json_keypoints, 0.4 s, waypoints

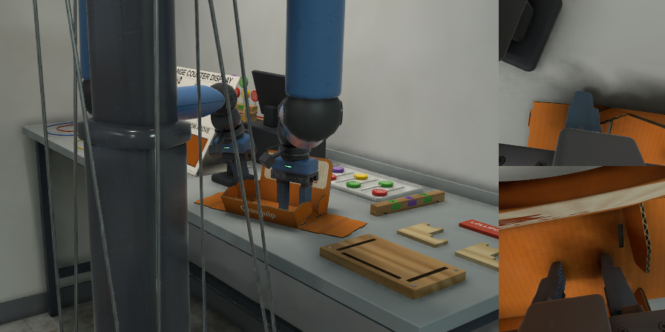R 344 -49 15, 1 0 -100, -8 -100 0, 44. L 425 134 36, 29 -10 -95, -8 -99 8, 0. Base. Camera -890 -682 468, 83 50 -25, 52 -85 0
{"right": {"points": [343.4, -48.5, 134.7, 346.8, -16.9, 14.7, 341.9, -80.5, 14.7]}, "left": {"points": [390.5, 146.0, 149.9, 424.2, 124.0, 36.4, 425.7, 143.9, 34.8]}, "base": [0.0, 0.0, 0.000]}

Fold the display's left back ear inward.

{"right": {"points": [341.0, -50.1, 122.5, 343.6, -18.5, 2.4, 338.7, -82.4, 2.6]}, "left": {"points": [351.9, 108.2, 139.2, 384.2, 68.3, 30.2, 385.9, 87.7, 25.5]}, "base": [-0.2, -0.1, 0.000]}
